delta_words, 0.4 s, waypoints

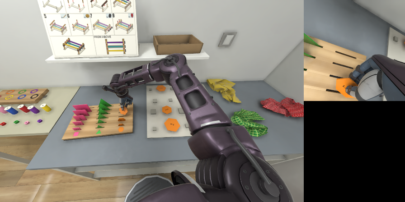R -173 485 393, -17 89 -43, 25 46 85, 0, tips 13 30 104, 20 44 105, 5 43 104, -8 35 50, -18 34 45. Base. Head -28 47. Camera 557, 0 73 68, 100 0 0

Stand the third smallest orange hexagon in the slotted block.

R left 13 down 3 tipaway 4 ccw 17 close 1t500503499i499499499m500499499r500500500l500500500 B500500500 E500500
